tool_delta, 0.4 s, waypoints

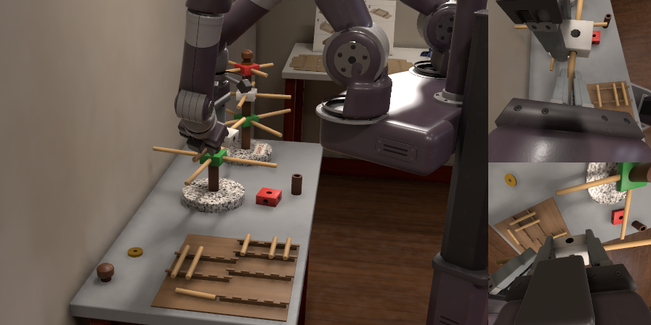R -68 508 1424, 0 100 0, 36 0 93, 57. L -73 511 1340, 9 68 73, 90 26 -35, 11. Base. Camera 763, 0 38 93, 100 -1 0

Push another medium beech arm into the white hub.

R500499500500500501490 L507503510503503497489 B500500500
